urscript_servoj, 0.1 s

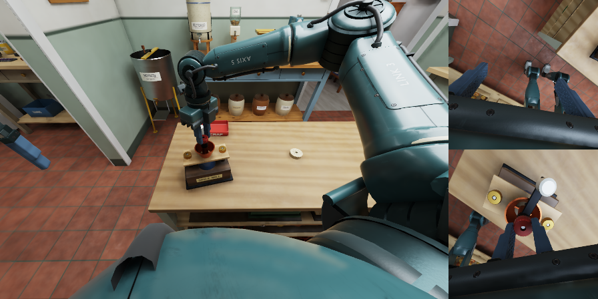R joints 113 28 -114 95 -70 77 28, 474 -113 208, 0 0 -100, 53 -84 0, 28. L joints 121 60 -104 106 -72 98 -135, 421 292 300, 0 0 -100, 0 -100 0, 110. Torso joints 403. Base. Head -23 46. Camera 104 -32 532, 64 -27 -72, -39 -92 0
servoj([1.9698, 0.4871, -1.9858, 1.6581, -1.2299, 1.3383, 0.4919]) # right
rq_move(191) # right
servoj([2.1058, 1.0543, -1.8196, 1.8550, -1.2601, 1.7101, -2.3510]) # left
rq_move(0) # left
set_torso([0.403])
set_base([0.000, 0.000, 0.0000])
set_head([-0.3979, 0.7987])

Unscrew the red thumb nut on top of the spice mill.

servoj([1.9457, 0.4996, -1.9497, 1.6615, -1.2527, 1.3554, 0.0051]) # right
rq_move(255) # right
servoj([2.1068, 1.0538, -1.8191, 1.8533, -1.2590, 1.7116, -2.3519]) # left
set_torso([0.402])
set_base([0.000, 0.000, 0.0001])
set_head([-0.3968, 0.7985])
